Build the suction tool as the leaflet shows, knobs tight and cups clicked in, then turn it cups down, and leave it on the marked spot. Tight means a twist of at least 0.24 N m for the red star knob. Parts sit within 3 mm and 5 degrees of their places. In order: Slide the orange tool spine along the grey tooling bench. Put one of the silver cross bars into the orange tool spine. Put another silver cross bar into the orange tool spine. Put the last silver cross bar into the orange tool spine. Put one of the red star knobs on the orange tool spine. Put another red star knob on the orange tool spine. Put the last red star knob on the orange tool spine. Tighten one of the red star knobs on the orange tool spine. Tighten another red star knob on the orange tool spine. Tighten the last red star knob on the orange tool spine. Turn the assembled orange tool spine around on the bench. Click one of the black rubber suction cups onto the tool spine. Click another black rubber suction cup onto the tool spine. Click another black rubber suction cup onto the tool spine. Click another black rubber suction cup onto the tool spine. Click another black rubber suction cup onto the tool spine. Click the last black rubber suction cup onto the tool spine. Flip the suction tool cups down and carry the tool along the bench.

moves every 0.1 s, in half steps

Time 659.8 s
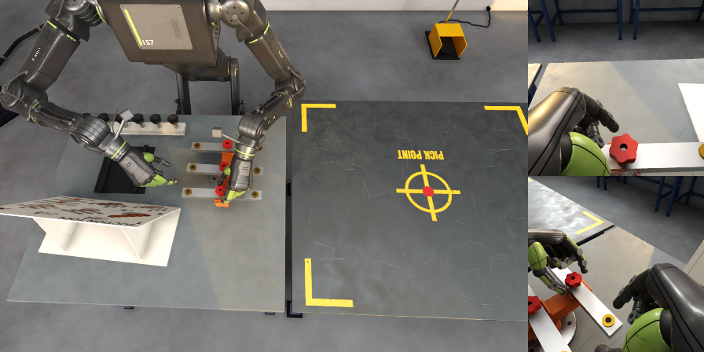C563 R428700352551582526546500411029t515516624i515577625m506544574r490540566l479539560e324669397 L462717344444582488479500598030t515484625i515422626m506456573r490460565l478461559e518705437

L501494501m500500501r500500501
L501482501
L499466501
L499452501
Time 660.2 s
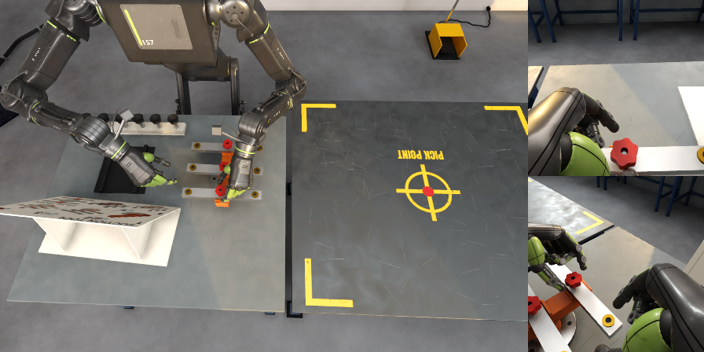C563 R428700352551582527546500411029t515516624i515577625m506544574r490540566l479539560e324669397 L462713344444582488479500598030t515484625i515422626m506457574r490460566l478461559e518704435

L499442501
L499446501
L499456501
L500476503
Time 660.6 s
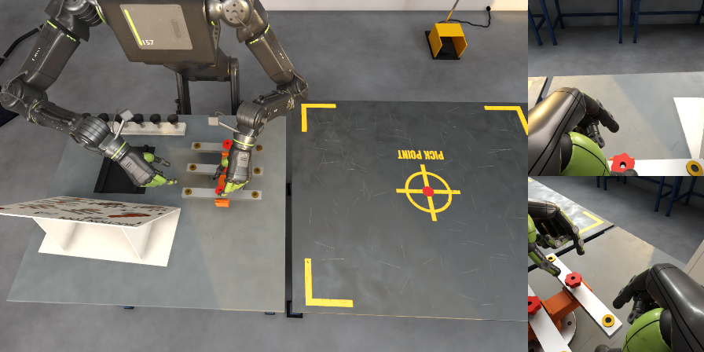C563 R428700352551582527546500411029t515516624i515577625m506544574r490540566l479539560e324669397 L462704344444582488479500598030t515484625i515422626m506457574r490460566l478461559e520702430

L500490503
hold
L499498501
B499499500
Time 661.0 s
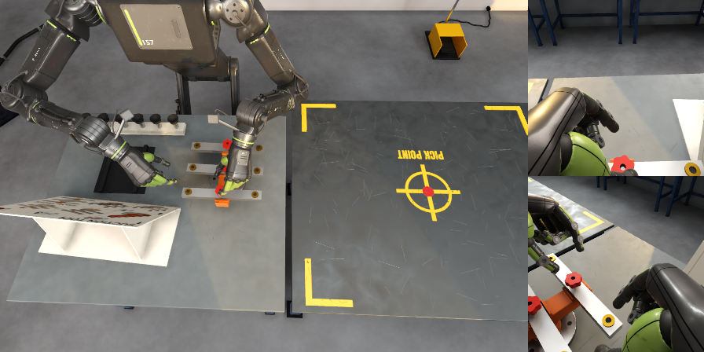C563 R428700352551582527546500411029t515516624i515577625m506544574r490540566l479539560e324669397 L462702344444582488479500598030t515484625i515422626m506457574r490460566l478461559e520702429

B491493500
B480485500
B471478500
B471477500
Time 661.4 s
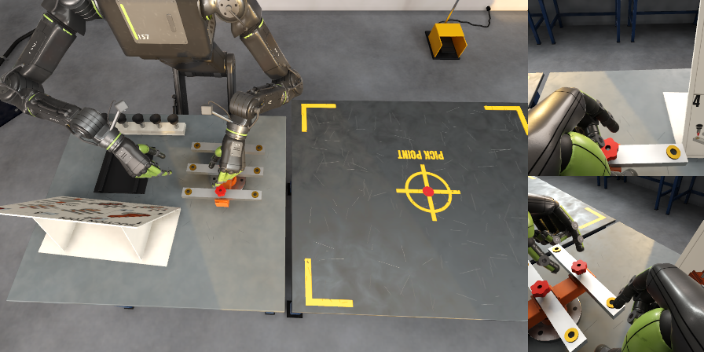C563 R421700362551582527546500411029t515516624i515577625m506544574r490540566l479539560e318669405 L456702353444582488479500598030t515484625i515422626m506457574r490460566l478461559e514702437

B478483500
B490493500
hold
hold
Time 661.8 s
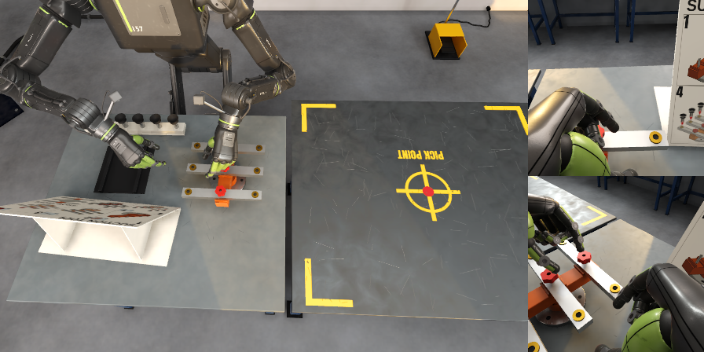C563 R419700366551582526546500411029t515516624i515577625m506544574r490540566l479539560e314669411 L453702357444582488479500598030t515484625i515422626m506457574r490460566l478461559e510702443

hold
hold
hold
hold
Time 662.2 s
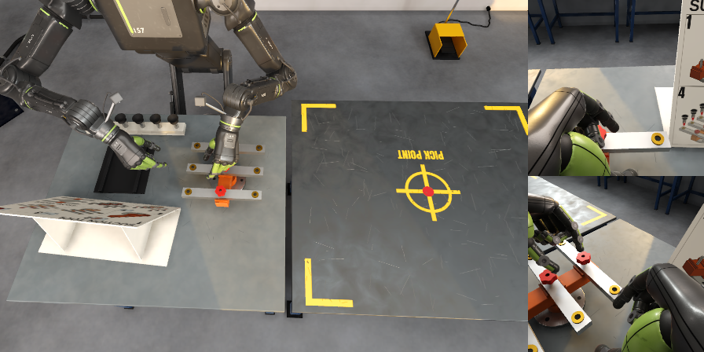C563 R418700366551582526546500411029t515516624i515577625m506544574r490540566l479539560e314669410 L453701358444582488479500598030t515484625i515422626m506457574r490460566l478461559e510702443

hold
hold
hold
hold
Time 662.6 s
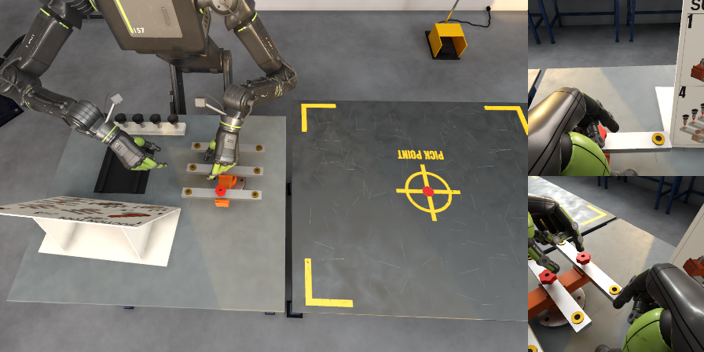C563 R419700366551582527546500411029t515516624i515577625m506544574r490540566l479539560e314669410 L453702357444582488479500598030t515484625i515422626m506457574r490460566l478461559e510702443

Lt500503501i501495501m500500506
Lt500512501i503486501m499494525
Lt500521500i506480500m498469545
Lt500523498i505481499m501443543
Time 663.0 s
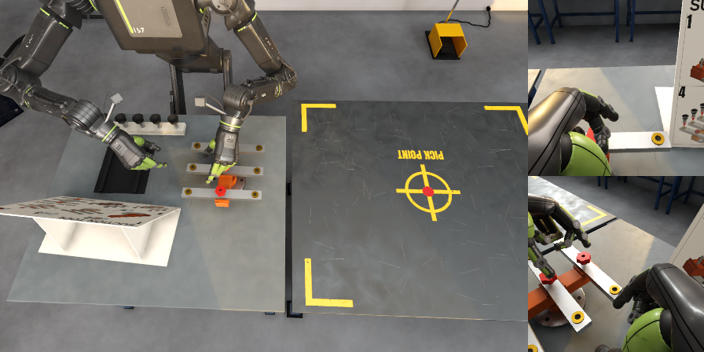C563 R419700366551582526546500411029t515516624i515577625m506544574r490540566l479539560e314669410 L453702357444582488479500598062t515500626i520404626m506442612r490460566l478461559e510702443

Lt500517498i504490499m504446525
Li503492498m500469505
Lm500486499
hold
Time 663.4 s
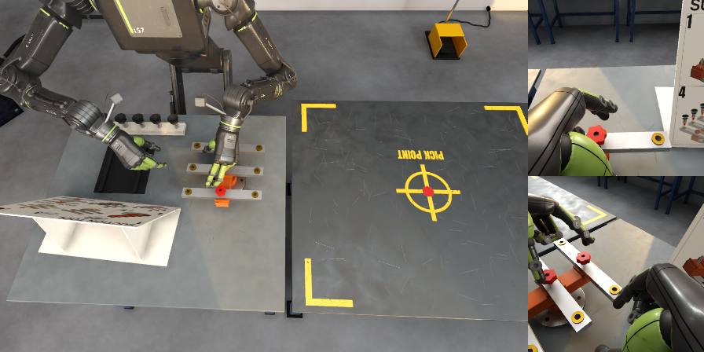C563 R419700366551582527546500411029t515516624i515577625m506544574r490540566l479539560e314669410 L453702357444582488479500598096t515512623i523396625m507396625r490460566l478461559e510702443

hold
R501510504501512490500 L503498508494514497500t500499500i501500500m500501500
R506524506503524483500i500501500 L504500513491530494500t500497501i500501500m500501500
R509528508503528480500 L506502517490536493500i500501500m500504500
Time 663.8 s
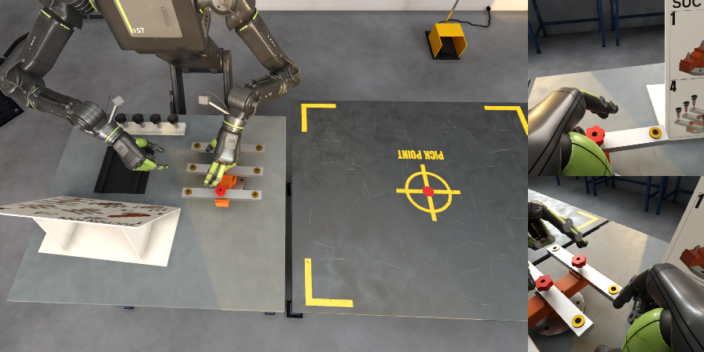C563 R420703366560577522536498407030t515516624i515577625m506544574r490540566l479539560e314673413 L454702359445583493493504600096t515510624i524399626m507395625r490460566l478461559e514700444

R509528508504530479500 L506500517490536493500t500496501i500502500m500504500
R509528508504530479500 L506500514490534493500t500492502i500499500m500502501
R510528510504528479500t500499500 L506500514489534494500t500497500i500499499m500504500
R510528510504528479500 L504500516489536494500t500497501i500496499m500502500
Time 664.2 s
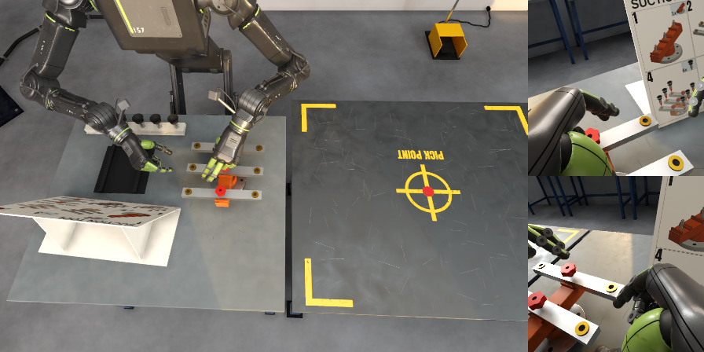C563 R423709367575565509514498401030t515516624i515578625m506544574r490540566l479539560e315686423 L455703362448585500520512597089t515504625i523402627m507399626r490460566l478461559e521695446

R510528510503530480500 L504500516490536493500t500492501i500501500m500505500r500500498l501499498
R510528510503530480500 L504500516490534493500t500499500i501499499m500503500r500500501l501500500
R509526508503526480500 L503500517490534493500t500500499m500504500r500500501
R506516506501516487500 L501500516490536493500t500502499i500501499l500500501
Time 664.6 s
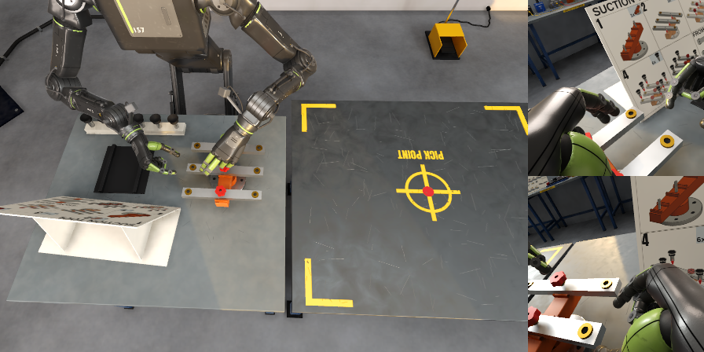C563 R425714368584555496495500400031t515516624i515578625m506544574r490540566l479539560e322700436 L456703366453588506543516589084t515502625i524402626m506403625r490460566l479461559e525690445

L501500516490536493500t500499499i500503499m500503500
L504502516490536493500i500503500
L504502516490536493500t500499500i500499500
L503502517490534493500t500491501i500504501m500506500r500500498l500500499
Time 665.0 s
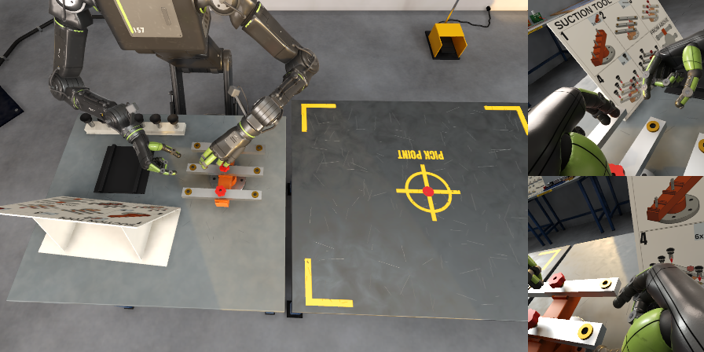C563 R425714368584553494493500400031t515516624i515578625m506544574r490540566l479539560e323701438 L458705369461591512568520570081t515501625i524404626m506406625r490460566l479461559e527688443

L501500518490534493500t500497500i500501500m500501500r500500499l501500500
L501498518490536493500t500492500i500504500m500503500r500500499l500500499
L501500516490536493500t500499499m500503500r500500501l500500501
L501502516490536493500i500503500m500503500
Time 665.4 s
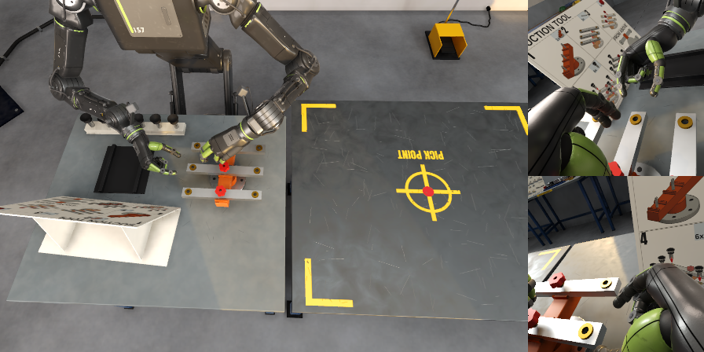C563 R425714368584553494493500400031t515516624i515578625m506544574r490540566l479539560e323701438 L459705373469594514585521548069t515494624i524408626m506411625r490460566l479461559e527686439

L501500518490534493500t500499500i500503500m500504500
L501500518490534493500i500503500
L503500517490536493500t500497500i500503500m500503500
L501502518490536493500i500503500m500502500
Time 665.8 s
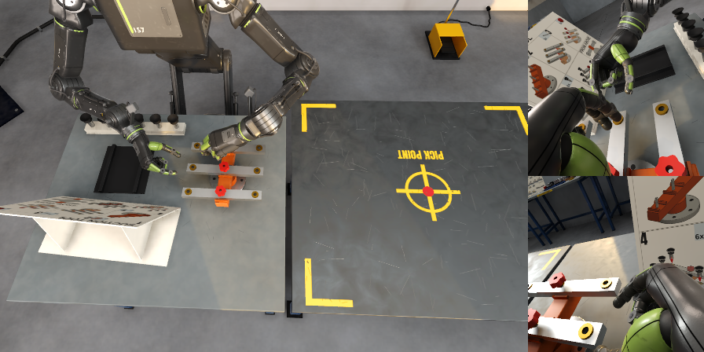C563 R425714368584553494493500400031t515516624i515578625m506544574r490540566l479539560e323701438 L460706376478597514596519521064t515492624i524412626m506414625r490460566l479461560e526685436

L501502518490534493500t500497500i500503500m500503500
L503500517490534493500i500503500
L501500518490536493500t500497500i500503500m500504500
L501500518490536493500i500504500
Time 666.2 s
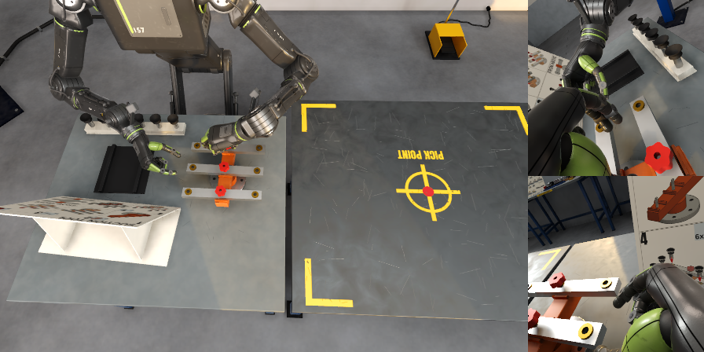C563 R425714368584553494493500400031t515516624i515578625m506544574r490540566l479539560e323701438 L461707380486598511599515493058t515489624i524415626m506418626r490460566l479461560e525684432

L501502518490534493500t500496500m500504500
L503500517490534493500i500504500
L503500520491534492500i500501500
L503502520491536492500t500492499i500504499m500505499r500500498l500500498
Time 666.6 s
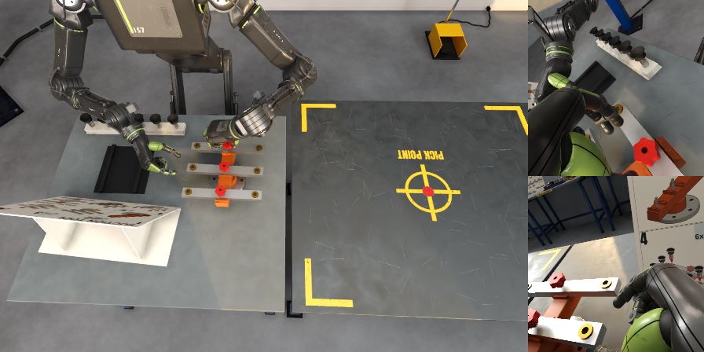C563 R425714368584553494493500400031t515516624i515578625m506544574r490540566l479539560e323701438 L463708383494600507594508467051t515486624i524419626m506421626r490460566l479461560e524683429

L501502518490536493500t500496500i500505500m500504500r499500500l501500500
L501500518490536493500t499500500i500501500m500501500r500500501e504484487
L503500517490532493500t500496500i500503500m500503500r500500501l501500500e508480489
L503500511494520497500t500501500i500501500m500501500l500500501e504488493
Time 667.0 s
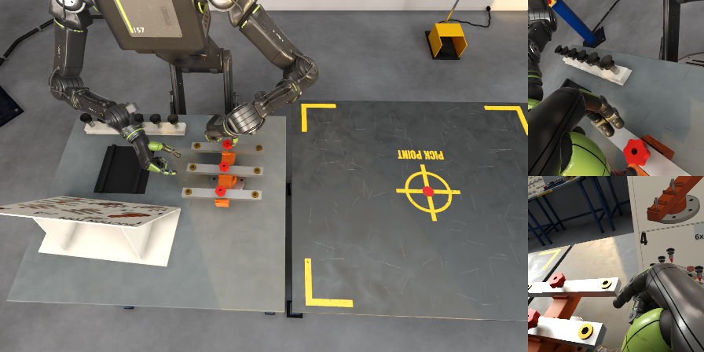C563 R425714368584553494493500400031t515516624i515578625m506544574r490540566l479539560e323701438 L464708386500600500583500444042t515481624i524423625m506425625r490460566l479461559e524680426

L500498506499506499500t500495499i500504499m500503499r500500499l500500499
Lt500502500i500501500m500499500r499500500l499500500
L499498501r499500500
R501500501 L499502501r500500501
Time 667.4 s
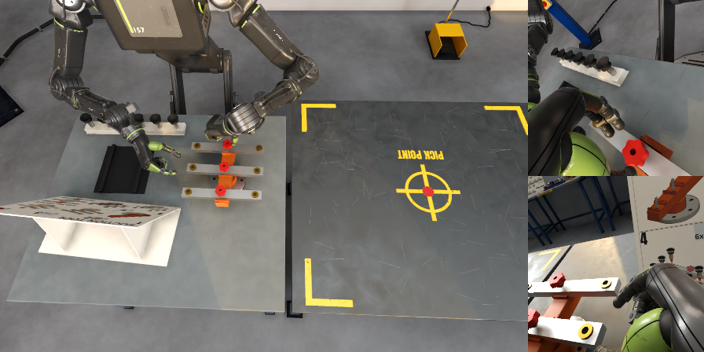C563 R425714368584553494493500400031t515516624i515578625m506544574r490540566l479539560e323701438 L464708386500600500583500444042t515482624i524424625m506425625r489460566l478461559e525680426

R516508501 L500514503r501500500l501500500
R530518501 L501526504
R537522500 L504532504
R538520501500498500500 L503532503
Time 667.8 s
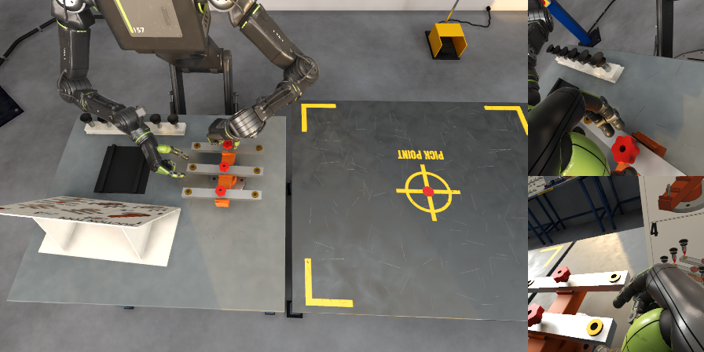C563 R432718368585553494493500400031t515516624i515578625m506544574r490540566l479539560e329704438 L465714387500600500583500444043t515482624i524424625m506424625r490460566l479461559e525681428

R538520501 L500520503
R534518500 L499504501
R520512500
hold
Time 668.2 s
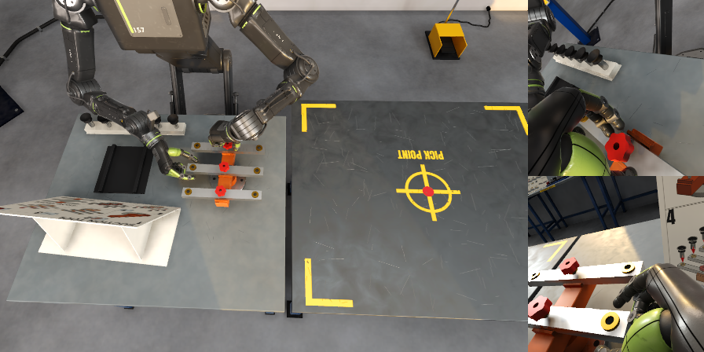C563 R438722368585553495494500400031t515516624i515578625m506544574r490540566l479539560e335707437 L465716387500600500583500444043t515482624i524424625m506424625r490460566l479461559e525682428

hold
Rt500505500i500495500
hold
Ri500495500
Rt500504500i500495500
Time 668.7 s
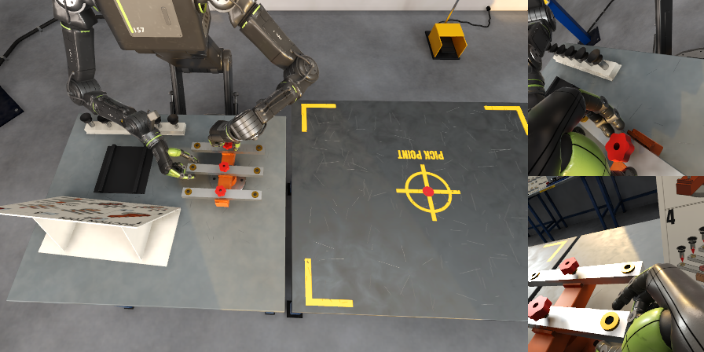C563 R438722368585553495494500400024t515520624i515573625m506544574r490540566l479539560e336707438 L465716387500600500583500444043t515482624i524424625m506424625r490460566l479461559e525682428

Ri500495500
Rt500503500i500495500
Rt500503500i500495500
Rt500504500i500495500
